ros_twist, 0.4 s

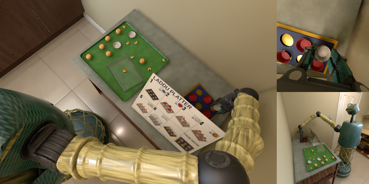R 596 -836 59, 0 1 -100, -47 -89 -1, 43. Base. Camera 225 -447 930, 27 8 -96, 42 -91 4

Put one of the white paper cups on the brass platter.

twist: {linear: {x: -0.002, y: -0.001, z: -0.005}, angular: {x: 0.00, y: 0.00, z: 0.00}}
gripper: {position: 0.042}
cmd_vel: {linear: {x: 0.000, y: 0.000}, angular: {z: 0.000}}
